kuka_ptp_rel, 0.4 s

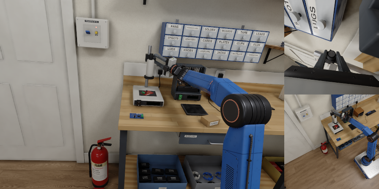R joints 83 12 86 123 38 -41, 524 -930 274, 62 -76 21, 0 -26 -96, 39. Camera 710 260 508, -9 -91 -40, -99 6 8

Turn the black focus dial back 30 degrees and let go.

PTP_REL {A1 -0.10, A2 -0.76, A3 -3.84, A4 -20.47, A5 -5.97, A6 26.52}
GRIP(19.9)
